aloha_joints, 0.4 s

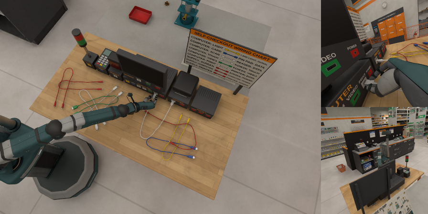R joints -49 76 40 -2 70, 611 699 891, -1 86 -51, 100 1 1, 3, tips 17 35 124, 21 60 127, 7 45 63. Torso joints 570. Base. Camera 864 254 2088, -14 32 -94, 91 41 0
[-0.862, 1.318, 0.696, -0.032, 1.227, 0.03, 0.017, 0.035, 0.124, 0.021, 0.060, 0.127, 0.007, 0.045, 0.063, 0.570, 0.000, 0.000, 0.000]

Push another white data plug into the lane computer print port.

[-0.865, 1.323, 0.685, -0.029, 1.226, 0.00, 0.019, 0.053, 0.118, 0.019, 0.039, 0.118, 0.007, 0.045, 0.063, 0.570, 0.000, 0.000, 0.000]
